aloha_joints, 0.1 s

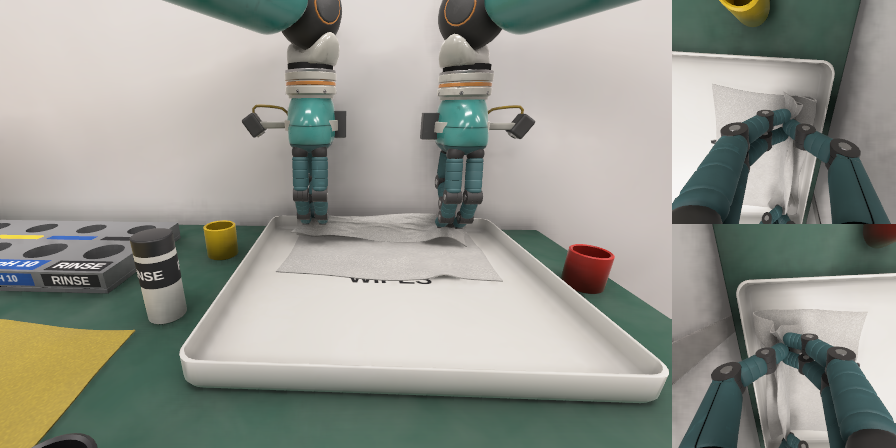R joints 105 47 -84 71 -85 81 48, 603 -152 862, 0 -1 -100, -100 3 0, 0, tips 0 -4 141, 12 7 145, -12 4 145. L joints 110 29 -86 56 -82 81 48, 607 29 864, 1 0 -100, 100 -4 1, 0, tips 0 7 142, 12 -1 145, -12 -2 144. Torso joints 426. Base. Head 0 20. Camera 195 0 1001, 94 0 -34, 0 -100 0
[1.920, 0.504, -1.495, 0.983, -1.435, 1.414, 0.833, 0.00, 0.000, 0.007, 0.142, 0.012, -0.001, 0.145, -0.012, -0.002, 0.144, 1.833, 0.820, -1.460, 1.235, -1.477, 1.414, 0.835, 0.00, 0.000, -0.004, 0.141, 0.012, 0.007, 0.145, -0.012, 0.004, 0.145, 0.426, 0.000, 0.000, 0.000, -0.001, 0.350]

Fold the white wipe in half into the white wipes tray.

[1.910, 0.480, -1.500, 0.932, -1.441, 1.413, 0.804, 0.00, 0.000, -0.015, 0.128, 0.012, 0.019, 0.133, -0.012, 0.016, 0.134, 1.822, 0.798, -1.464, 1.192, -1.483, 1.405, 0.815, 0.00, 0.000, 0.017, 0.128, 0.012, -0.013, 0.134, -0.012, -0.015, 0.134, 0.426, 0.000, 0.000, 0.000, -0.001, 0.350]
